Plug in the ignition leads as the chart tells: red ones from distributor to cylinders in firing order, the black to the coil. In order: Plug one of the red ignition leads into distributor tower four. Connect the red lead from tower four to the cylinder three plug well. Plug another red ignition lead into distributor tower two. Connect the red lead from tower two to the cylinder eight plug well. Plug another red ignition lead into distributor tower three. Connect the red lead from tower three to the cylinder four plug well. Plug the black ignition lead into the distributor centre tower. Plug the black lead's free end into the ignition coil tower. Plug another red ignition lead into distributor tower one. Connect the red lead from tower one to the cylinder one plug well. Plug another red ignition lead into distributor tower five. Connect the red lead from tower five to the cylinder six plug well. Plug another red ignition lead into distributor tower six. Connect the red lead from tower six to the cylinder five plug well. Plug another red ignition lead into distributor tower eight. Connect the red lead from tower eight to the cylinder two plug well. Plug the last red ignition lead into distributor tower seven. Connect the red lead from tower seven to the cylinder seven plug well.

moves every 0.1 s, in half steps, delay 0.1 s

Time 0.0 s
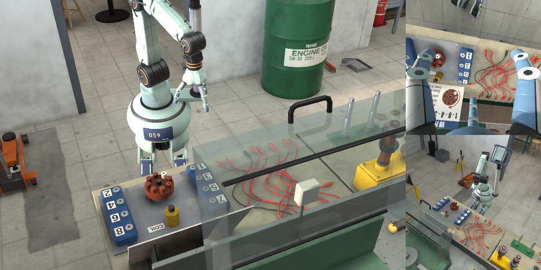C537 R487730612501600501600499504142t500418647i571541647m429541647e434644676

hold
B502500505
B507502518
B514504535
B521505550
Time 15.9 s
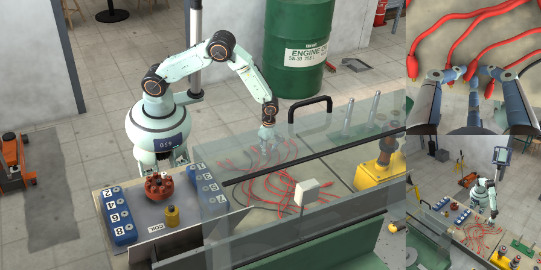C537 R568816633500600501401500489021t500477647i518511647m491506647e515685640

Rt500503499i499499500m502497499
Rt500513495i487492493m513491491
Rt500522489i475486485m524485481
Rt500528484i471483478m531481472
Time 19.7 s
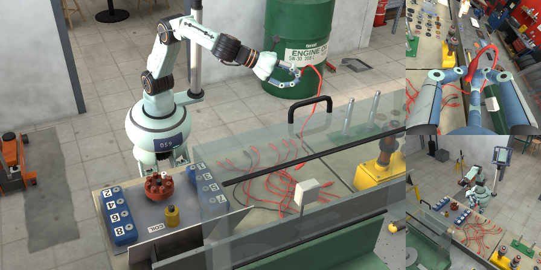C537 R573669547592539493492500400008t500481645i508505642m497507645e468659623

hold
hold
hold
hold
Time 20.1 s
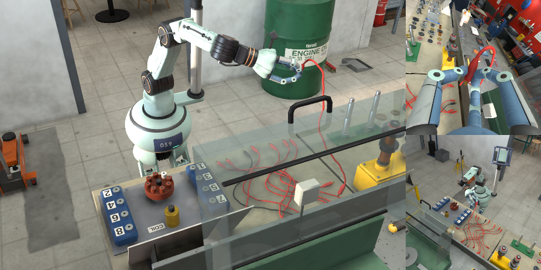C537 R573665547594534496496500400008t500480645i508505642m497507645e469661621

hold
hold
hold
Rt501525486m522475475
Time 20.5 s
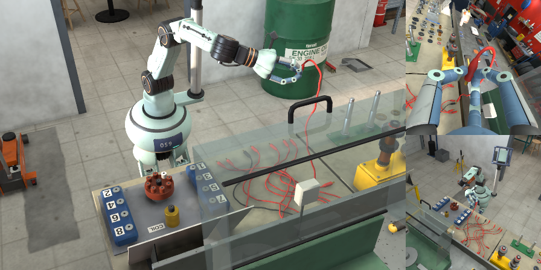C537 R573665547594534496496500400008t500480645i508505642m497507645e469661621

hold
hold
hold
R485512515500498500500
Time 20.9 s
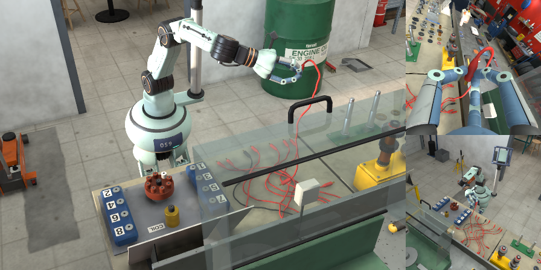C537 R573665547594534496496500400008t500480646i507505642m497506645e469660621

R467528532500496502500
R448548548500494502500
R437566559500492502500
R437580559500492502500
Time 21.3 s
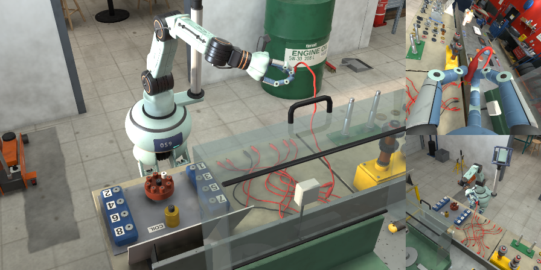C537 R567671553594535498498500400008t500480646i507505642m497506645e463655628

R446590553500492504500
R460604540500494504500
R467612528500494502500
R465614514
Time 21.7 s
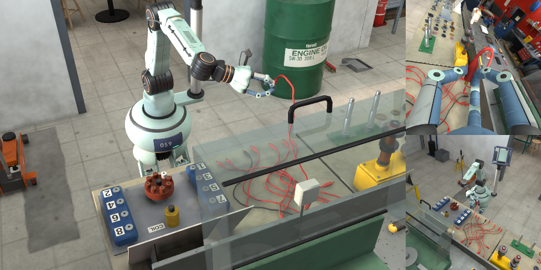C537 R555691564593535502503500400008t500480646i507505642m497506645e456650637

R454606502502496502500
R434594495502494504500
R415578490500494504500
R403566484500494502500
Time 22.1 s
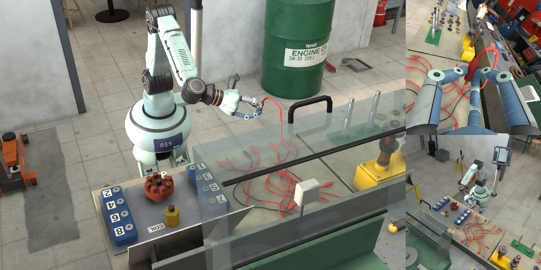C537 R544714565593536506506500400008t500480646i507505642m497506645e456651633

R395556481500492502500
R391550479500492504500t501525486m521475476
R393544479500494504500
R391544477500494504500
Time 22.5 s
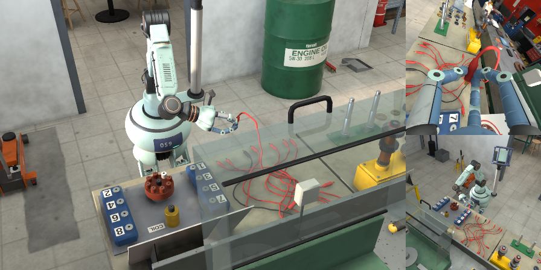C537 R521727562592537510511500401008t500480646i507505642m497506645e452654626

R391544477500492502500
R391546477500492502500
R391546477500494504500
R391548479500494504500
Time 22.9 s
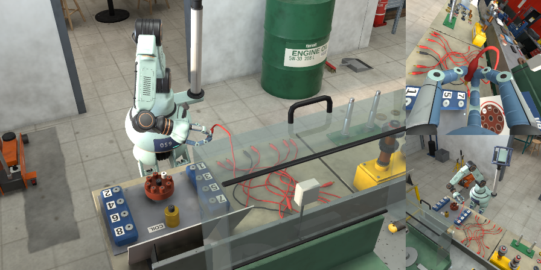C537 R497737557591538514516500401008t500480646i507505641m497506645e444659616

R393550479500492502500
R397554479502494498500
R401564479502496496500
R411578482502496492500
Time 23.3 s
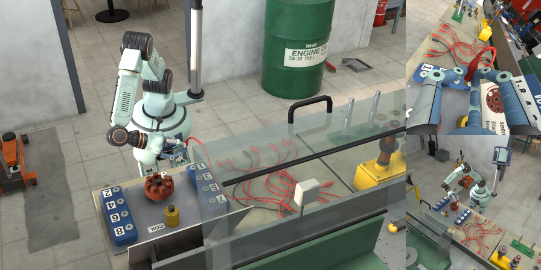C537 R474749553591538518520500402008t500480646i507505641m497506645e434668605

R421588486503498486500
R442594491505498484500
R464590494503500484500
R482574497503500486500
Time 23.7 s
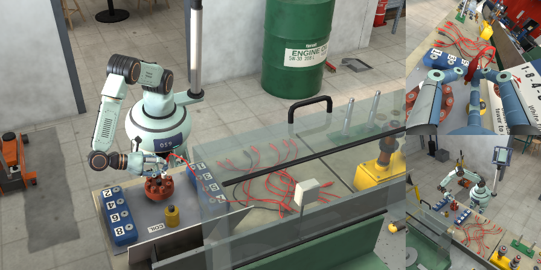C537 R457767549593529521522500402008t500480646i507505641m497506645e421686591

R492552500502500490500
R498528502
hold
hold
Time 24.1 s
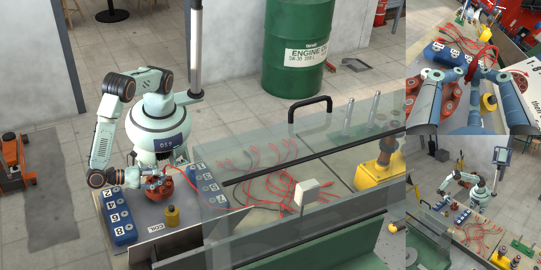C537 R454779549595521521522500402008t500480646i507505641m497506645e417698585

hold
Rt501526486m521474476
hold
hold
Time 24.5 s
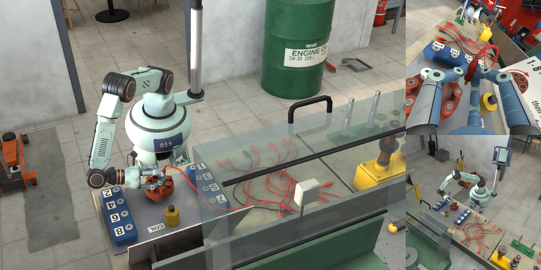C537 R454779549595521521522500402008t500480646i507505641m497506645e417698586

R498506500t501522488i484490488m517476481
R496512500t501520490i487492491m514477484
R492516500t501518492i489493493m511478487
R492518500t501517492i490494494m510479488
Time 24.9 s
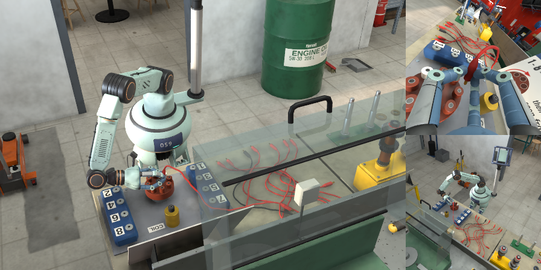C537 R454780549595521521522500402008t500480646i507504641m496506645e416699585

R492520502t501517493i492495495m509480489
R494520502t501517492i493496495m509482489
R498518500t500516493i494496496m516490488
R502518500m516490489
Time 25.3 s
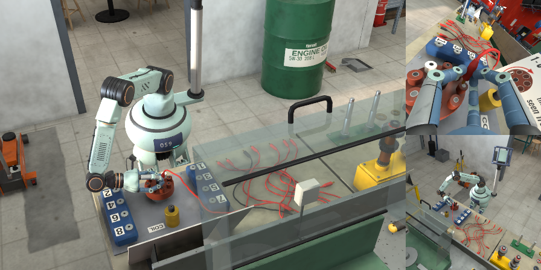C537 R452784550595521521522500402008t500478647i506504641m494504646e415702584

R504514498i495496497m516490489
R504508498t500515493i495496496m514489489
R500508496
R496508492
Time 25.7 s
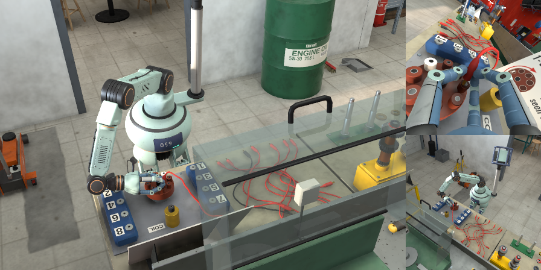C537 R453787550595521521522500402008t500479647i507505642m496505645e415705583

R492506490500500500500t500514494m512489491
R489508488
R490508490
R494506492
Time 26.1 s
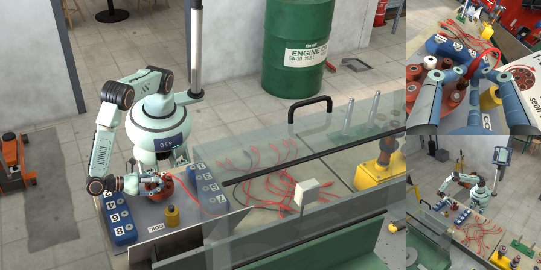C537 R452787548595521522522500402008t500479647i508505642m497505645e414706583

R498506496
R500510498t500515493m512489490
R500510500
R500510500t500515494i492496496
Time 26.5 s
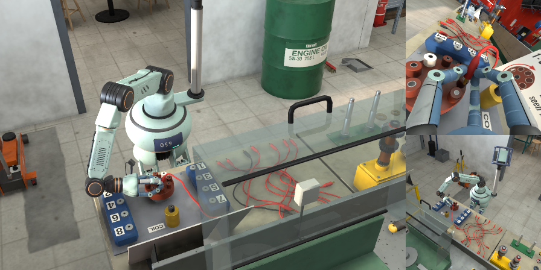C537 R451788548595520522522500402009t500479647i509505642m498505645e414707583

R500510500m510489491
R502510498
R502508498
hold
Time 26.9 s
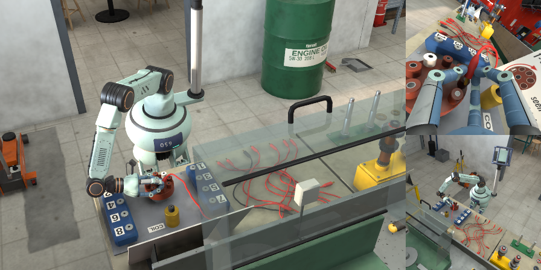C537 R452789548595521522522500402009t500479647i510505643m500505644e414707582

hold
R496506496
hold
hold
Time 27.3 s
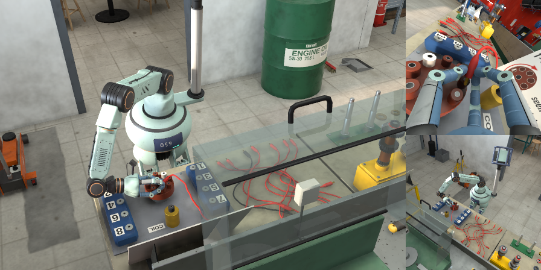C537 R452789548595521522522500402009t500479647i511505643m500505644e415707582

R496504498
hold
hold
R494506494
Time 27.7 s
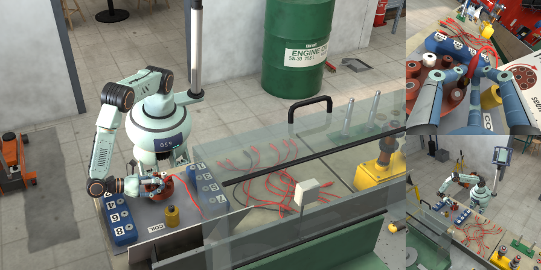C537 R452789548595521522522500402009t500479647i511505643m500506644e414707582

R492506492
R492506490t500515493
R492508490
hold
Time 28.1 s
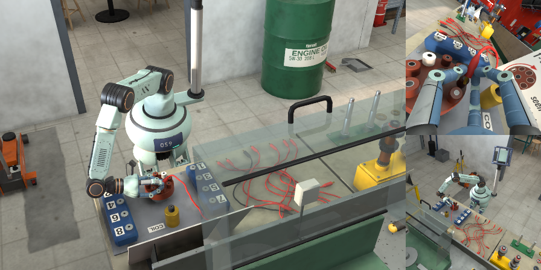C537 R452789547595520522522500402009t500479647i511505643m499505644e414708582

R496508496
R494508498
R492508498
R490506496
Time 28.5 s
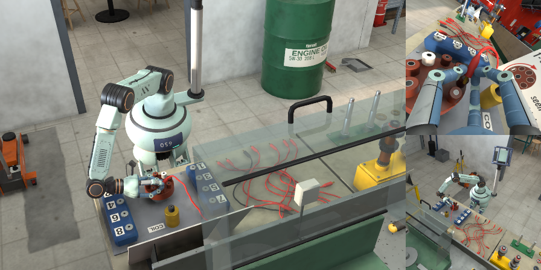C537 R452789547595520522522500402009t500479647i511505643m500505644e414708582

R490506494
hold
R500502498t500514494
hold
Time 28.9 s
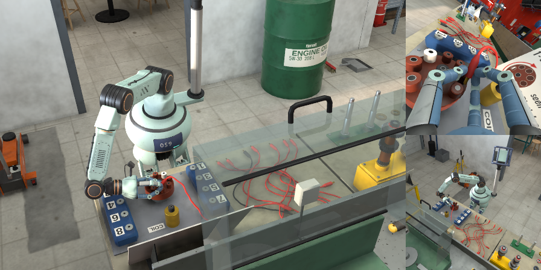C537 R450790547595521521522500402009t500479647i510505643m499506645e413709582

hold
hold
hold
hold
hold
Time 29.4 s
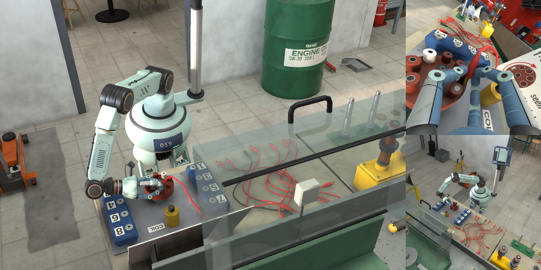C537 R451790547595521521522500402009t500479647i510505643m499506645e414709582

Rt500509496i494497497m507493494
Rt500502499i498499499m502498499
Rt500498500i501501500m499501500
R500500500500500502500t500496500i503502500m497501500
R500498500498500506500t500494500i506504501m492504500
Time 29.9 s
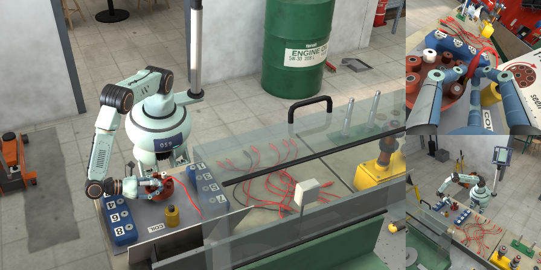C537 R451790547595521521522500402011t500478647i511506643m498507645e414709582

R500498500498500510500t500494499i506504502m484506500
R502498502497500516500t500499500i506504503m485505502
R502496502495498522500t500503500i505503502m488503501
R502494504493498528500m494501501
